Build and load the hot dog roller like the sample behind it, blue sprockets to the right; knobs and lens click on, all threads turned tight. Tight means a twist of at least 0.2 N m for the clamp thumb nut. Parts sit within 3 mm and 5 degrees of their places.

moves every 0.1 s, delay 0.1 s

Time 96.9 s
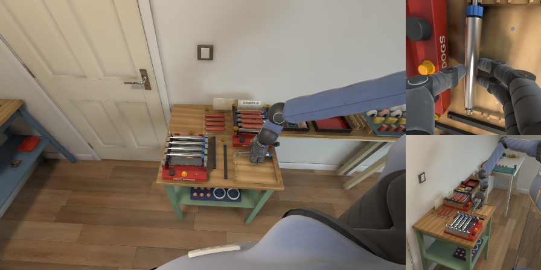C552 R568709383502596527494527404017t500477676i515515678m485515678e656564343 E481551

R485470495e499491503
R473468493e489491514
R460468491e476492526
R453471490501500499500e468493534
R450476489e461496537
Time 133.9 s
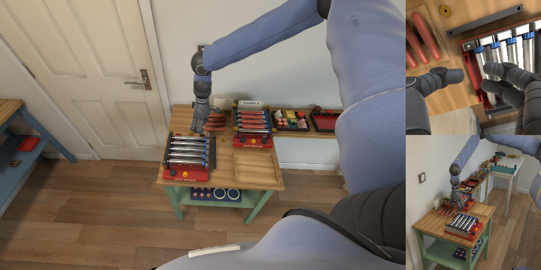C552 R502682407498600496467496406027t500474659i515524660m485524660e587531384 E481551

R546516509502461500500e524500493
R541526507502465500500e528522494
R535533505502471500500e532542494
R525536503501480500500e529551494
R513532502501488500500
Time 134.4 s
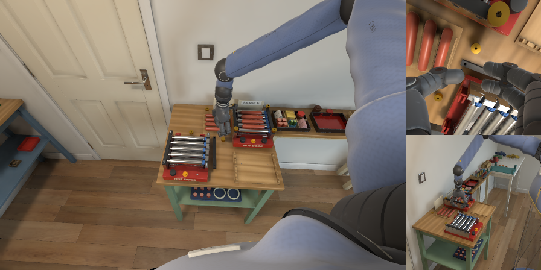C552 R525694412500600499533499406027t500474659i515524660m485524660e602537380 E481551

R505525499e512541497
R500515499501498500500e513537495
R501509498e509524496
R499501499501500500500
R499498499
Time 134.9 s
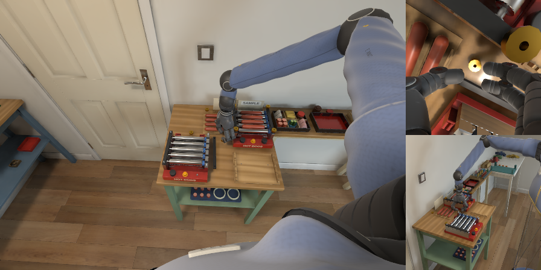C552 R529706412500600499544500410027t500474659i515524660m485524660e609555378 E481551

hold
R500499499
R500503499e501510499
R500508499e503515498
R500511498e500518499
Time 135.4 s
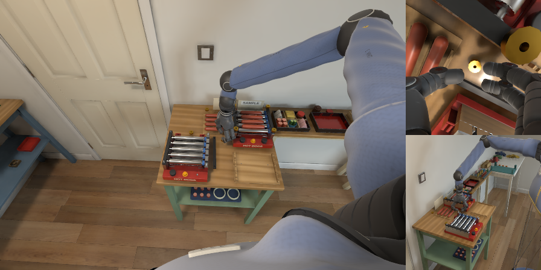C552 R529706413500600500544500410027t500474659i515524660m485524660e609556378 E481551

R500510498e500518499
R499508498
R499508498
R499507499
R500508499
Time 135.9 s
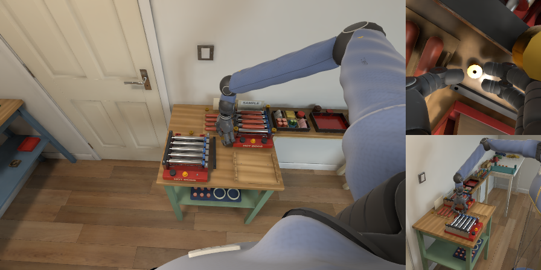C552 R529713412500600500544500410027t500474659i515524660m485524660e609562377 E481551

R500507499
R499505499
R499502499
hold
hold
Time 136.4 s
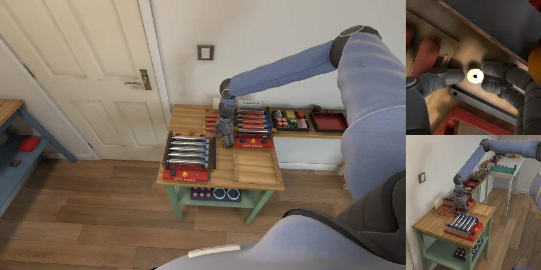C552 R529716413500600501544501410027t500475658i515524660m485524660e609564378 E481551

Rt500505500i500495500m500495500
hold
Ri500495500m500495500
Rt500503501i500495500m500495500
Rt500498501i500499500m500495500
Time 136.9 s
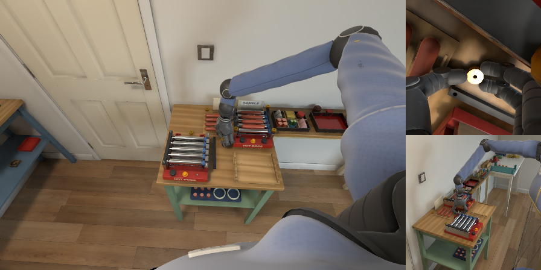C552 R529716413500600501544501410018t500479658i515520660m485520660e609565378 E481551

Rm500495500
Rt500500499i500499499m500500499
Rt500503498i500496498m500499499
Rt500506497i500495498m500498498
Rt500505498
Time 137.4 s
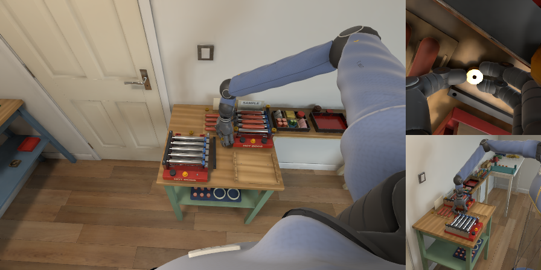C552 R529717413500600500544500410015t500479658i515518660m485516660e609565378 E481551

R499493499m500497499
R499483499t500504499
R497472498500498500500
R494462498500495500500i500495498m500496498
R487457498500489499500e496476503
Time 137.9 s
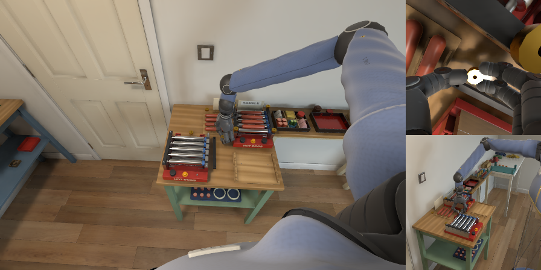C552 R529711412500600500545500411014t500481658i515517660m485516660e610561377 E481551

R478455498500482499500t500505498i500494498m500495498e487473507
R468458497500474500500t500506497e479473510
R462464496499468499500t500507497i500494498m500495498
R455469497499463500500
R452478495499460500500i500493497
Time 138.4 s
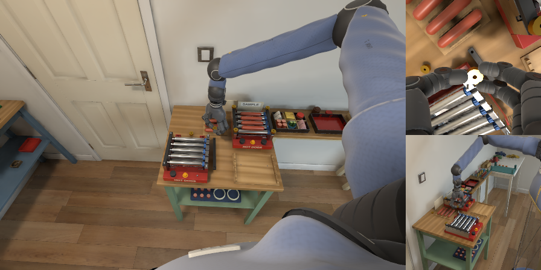C552 R516691412500600501575501434013t500481658i515517660m485515660e603549381 E481551

R450481496500457500500e454483512
R449485496500457500500e449484512
R447489495500456500500e448486510
R447491495500456500500
R448497494500456500500
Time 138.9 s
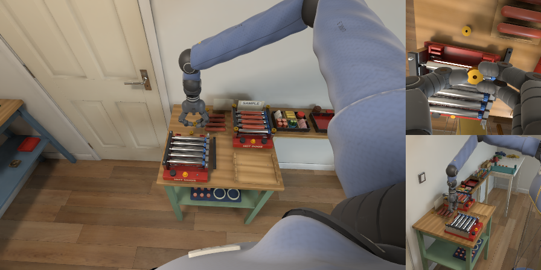C552 R487680410500600500599500514013t500481658i515516660m485515660e579537387 E481551

R448498496500456500500
R452501496500459500500
R459502496500465500500e454494500
R468503496500473501500
R478503497500481501500
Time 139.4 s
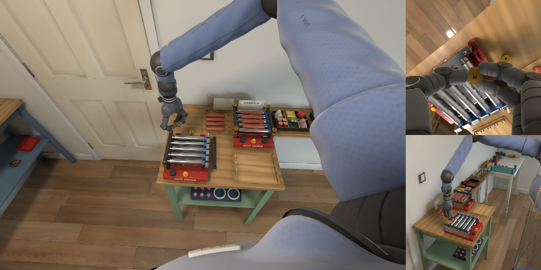C552 R463681409501600500564500577013t500481658i515516660m485515660e552533389 E481551

R488503498500490501500
R496501499500496500500
R499499499
hold
hold
R498504499
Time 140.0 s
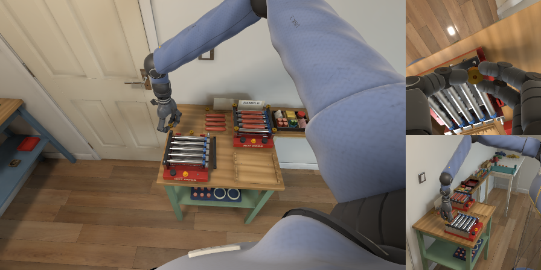C552 R458682408500600500553500585013t500481658i515516660m485515660e544532389 E481551

R497510499501500500500
R497513499
R497511500
R498509499
R499506499
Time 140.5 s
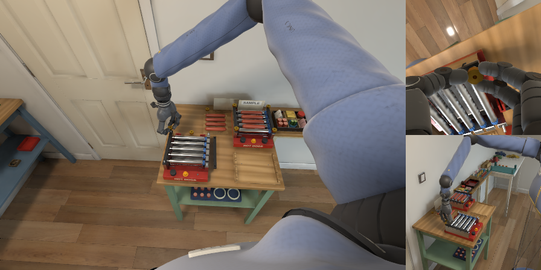C552 R457687409500600500553500585013t500481658i515516660m485515660e542536389 E481551

R499504499
R499503499
R499503498
R500503498
R500502499
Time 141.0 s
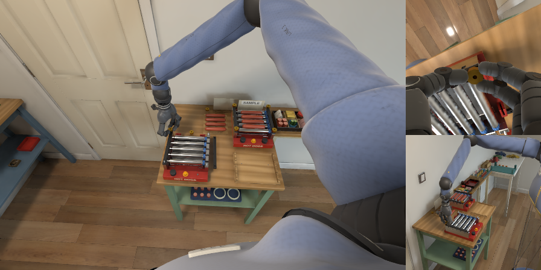C552 R457691409500600500553500585013t500481658i515516660m485515660e542538389 E481551

R499500499
hold
hold
R499499499500508500500
R499499499500519500500t500507497i500493497m500494498
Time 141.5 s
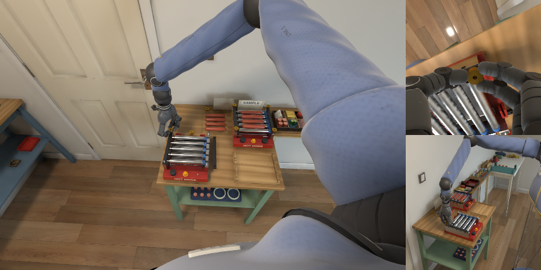C552 R457691409500600500554500584012t500481658i515516660m485516660e542539389 E481551

R499499499500534500500
R499499500500547500500
R499499500500552500500
R499499500501553500500
R499499500501552500500e508521501
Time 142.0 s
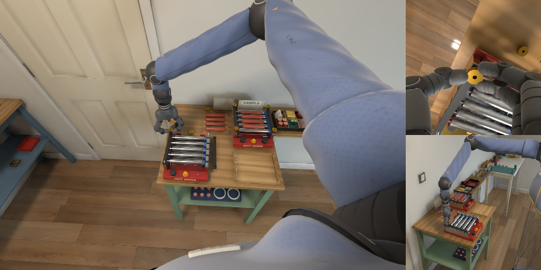C552 R457691409500600500597500526012t500481658i515516660m485515660e547547390 E481551

R500499500500551500500
R500499500500551500500
R500499500500552500500
R501499500501551500500
R501499500501551500500e505518499
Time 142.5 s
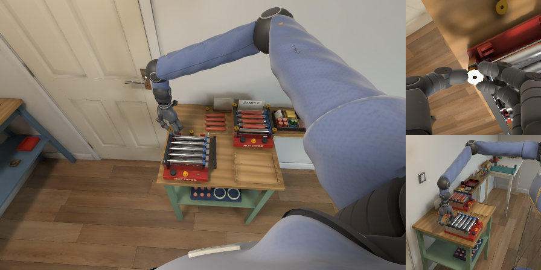C552 R457691410500600500583500444012t500481658i515516660m485515660e552557390 E481551

R501499499500552500500
R501499499500551500500
R501499499500551500500
R501499498500552500500e504517498
R501499498501551500500
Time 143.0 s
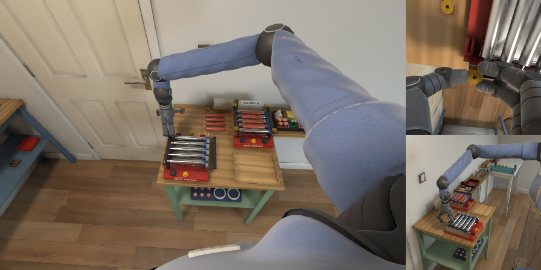C552 R457692410499600500494500400012t500481659i515516660m485515660e556567389 E481551

R501499498501550500500
R501499498500549500500
R501499497500549500500
R501499497500549500500e501513498
R501499497500549500500
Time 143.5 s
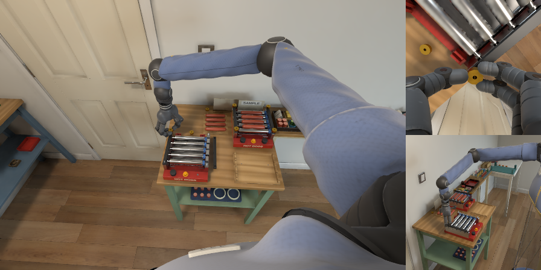C552 R458692410500600500417500445012t500481659i515516660m485515660e559576388 E481551

R500499497500549500500
R500499497500549500500
R500499497500549500500
R499499497500549500500
R499499497501549500500e500512497
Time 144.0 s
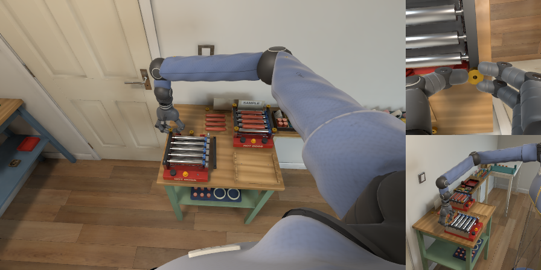C552 R458692409500600500403500523012t500481658i515516660m485516660e560583386 E481551

R499499497501549500500
R498499497500549500500
R498499498500549500500e498511497
R498499498500546500500e497505499
R498499498500531500500
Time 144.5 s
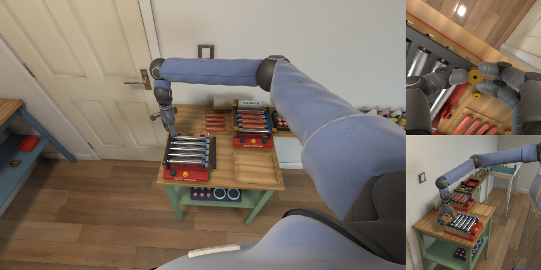C552 R458692409500600500466500594012t500481659i515516660m485515660e560589385 E481551

R499498498500513500500
hold
hold
R499498499500504500500t500506497i500495497m500495497e497493502
Rt500502499i500498499m500498499
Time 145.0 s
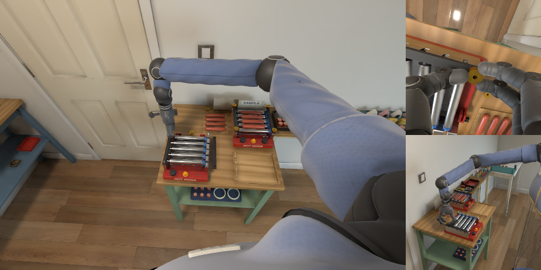C552 R457692409500600500485500599012t500481659i515516660m485515660e560589385 E481551

R500498499500486500500t500499500i500501500m500501500
R500499499500464500500t500498500i500502500m500502500
R500499499500452500500t500497500i500503500m500503500e498489503
R500499499500450500500t500497500i500503500m500504500
R500498499500451500500
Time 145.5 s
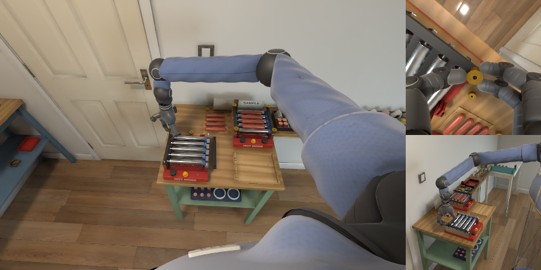C552 R458692409500600500448500585017t500478659i515518660m485517660e560585386 E481551

R500498499500450500500e497488503
R500498500500450500500m500502500
R500498500500451500500t500501500m500501500
R499499500500450500500e494487503
R499498500500451500500
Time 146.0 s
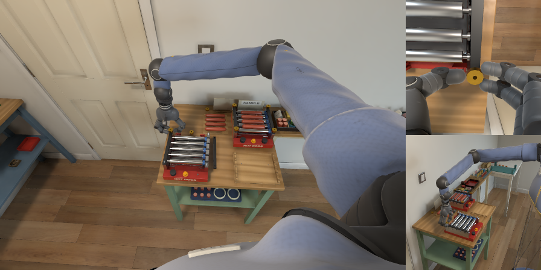C552 R458692409500600500400500502022t500477659i515521660m485521660e559578388 E481551

R499498499500451500500
R499498499500451500500
R499499499500450500500e494486502
R499499499500451500500
R498498499500450500500
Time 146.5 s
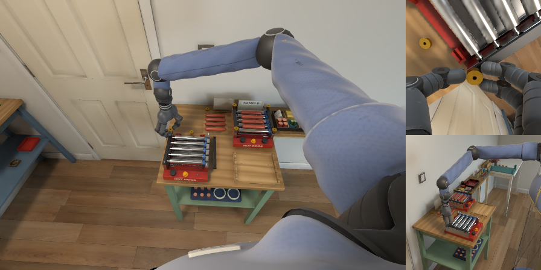C552 R458692410500600500438500422021t500478659i515521660m485521660e557570389 E481551

R499499498500449500500e492485502
R498498499500448500500
R499498498500448500500
R499498498500449500500e492482501
R499499498500449500500
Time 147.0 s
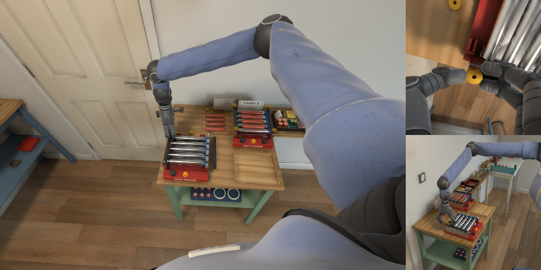C552 R457692410500600500518500402021t500477659i515521660m485521660e554561390 E481551

R499498499500449500500
R499499498500448500500
R499498498500449500500e489482501
R499498497500448500500
R499498498500448500500
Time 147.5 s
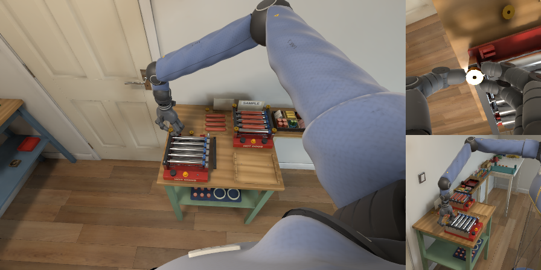C552 R457692409500600500590500457021t500477659i515521660m485521660e549551390 E481551

R500499498500449500500
R500498498500448500500e486479498
R500498498500448500500
R500498497500447500500
R500498498500446500500
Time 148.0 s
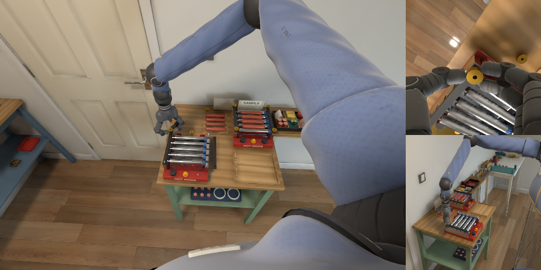C552 R457692409500600500587500550021t500477659i515521661m485521660e542539389 E481551

R501499499500447499500
R500499499500464499500
R500498499500486500500
hold
R500499499500500500500
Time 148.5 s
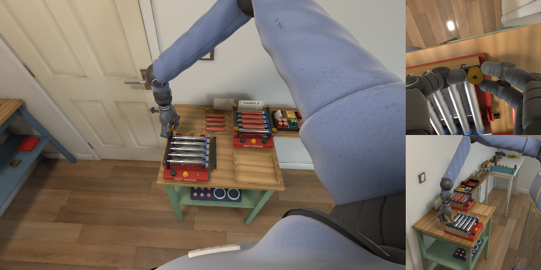C552 R458692409500600500532500595021t500478659i515521661m485521660e536531388 E481551

hold
Rt500503500i500497500m500497500
R499498498500497500500t500505500i500494500m500495500
R500498498500494500500t500505500m500495500
R500499499500511500500t500499499i500499499m500494499e512518504
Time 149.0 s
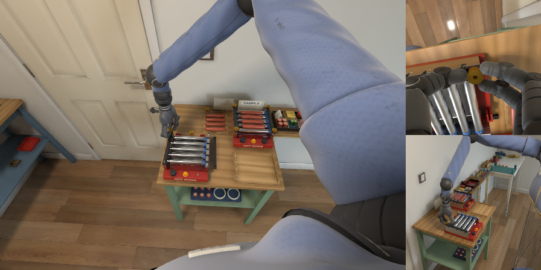C552 R457692409500600500531500595017t500479659i515519661m485519660e536531388 E481551

R499499499500536500500t500500499i500498499m500499500
R500499499500550500500t500503497i500496497m500497498
R499499498501553500500t500507496i500494497m500496497
R498499498501553500500t500509496i500493497m500494497
R498498499500552500500
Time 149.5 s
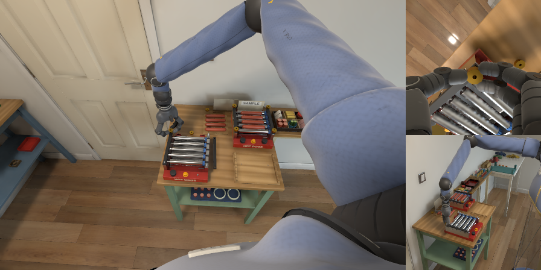C552 R457693409500600500579500561014t500480658i515517660m485516660e543542389 E481551

R499498499500551500500
R499498499501551500500i500493497
R499498499501551500500
R500498499500551500500
R500498499500551500500e505518500
